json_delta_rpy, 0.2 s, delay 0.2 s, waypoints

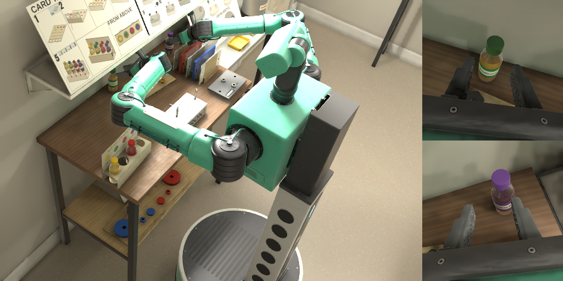R 757 -396 121, 76 -7 -65, -9 -100 0, 46. L 767 -49 125, 81 16 -57, 20 -98 0, 46. Base. Camera -318 1137 1459, 32 -61 -73, -81 -57 13

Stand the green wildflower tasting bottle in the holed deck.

{"right": {"position": {"x": -2.7, "y": -19.8, "z": -0.3}, "rotation": {"roll": -0.1, "pitch": 0.0, "yaw": 0.0}}, "left": {"position": {"x": -1.0, "y": 0.3, "z": -1.0}, "rotation": {"roll": -0.1, "pitch": 0.2, "yaw": -0.3}}, "base": {"forward": 0.2, "left": 0.7, "turn_left": 0.0}}
